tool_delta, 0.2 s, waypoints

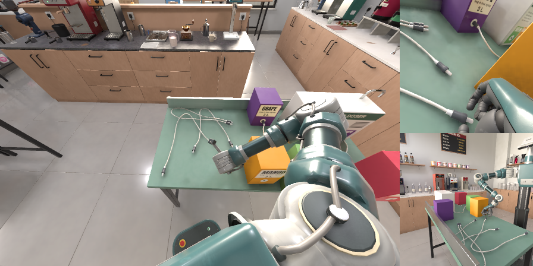R 151 657 313, -10 98 14, 85 1 53, 13, tips 17 27 107, 17 67 108, 6 44 74, -10 41 66, -22 39 60. Base. Camera 687, 0 80 61, 100 0 0

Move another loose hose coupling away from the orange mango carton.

R508504519502500488499t500500500i500501499m500500500l500500500 B500500500
